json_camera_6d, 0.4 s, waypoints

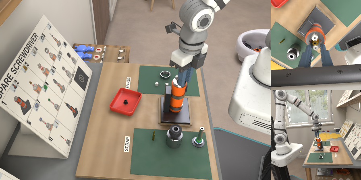R 154 -31 830, -1 72 69, 75 -45 48, 20. Camera 734, 1 -72 -70
{"arm": {"position": [0.154, -0.031, 0.830], "rotation": [-0.659, -0.526, 0.537, 0.752, -0.452, 0.480], "gripper": 0.020}}

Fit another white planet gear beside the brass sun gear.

{"arm": {"position": [0.144, -0.060, 0.824], "rotation": [-0.722, -0.479, 0.499, 0.691, -0.498, 0.523], "gripper": 0.020}}
